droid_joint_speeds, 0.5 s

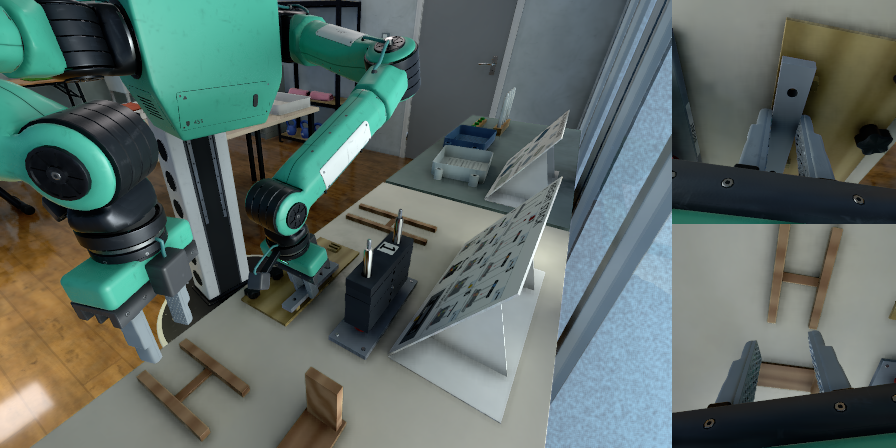R joints 103 59 -115 105 -87 75 -166, 565 -351 163, 0 0 -100, -50 87 0, 43. L joints 85 -7 -114 76 -89 81 5, 509 -100 28, -4 26 -96, -98 -18 0, 22. Torso joints 570. Base. Camera 875 -399 462, -59 61 -53, 72 70 1

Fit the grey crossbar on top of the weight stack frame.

[-0.01, -0.01, 0.00, 0.06, -0.03, -0.02, 0.02, 0.61, 0.24, 0.11, 0.17, 0.11, 0.15, 0.19, -0.07, 0.90, 0.000, 0.000, 0.000, 0.000]
